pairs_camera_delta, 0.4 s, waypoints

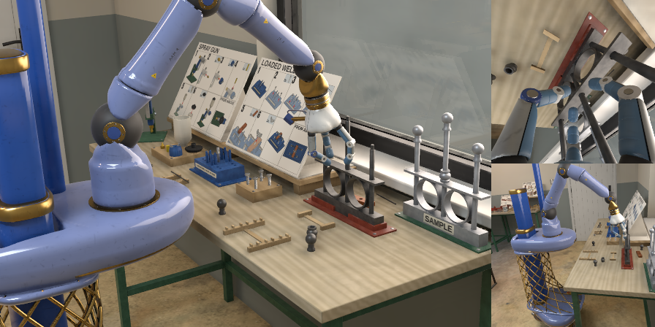R 214 -10 1791, 26 87 41, 83 -42 37, 42, tips 0 -13 143, 31 18 145, -34 20 146. Base. Camera 710, -5 -95 -31

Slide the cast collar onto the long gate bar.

position x=-30 y=+1 z=-31 rotation rx=-0.5 ry=-0.2 rz=+0.6 grip=-1 thumb thumb_x=+0 thumb_y=-12 thumb_z=+4 index index_x=-8 index_y=-4 index_z=+2 middle middle_x=+6 middle_y=-4 middle_z=+1
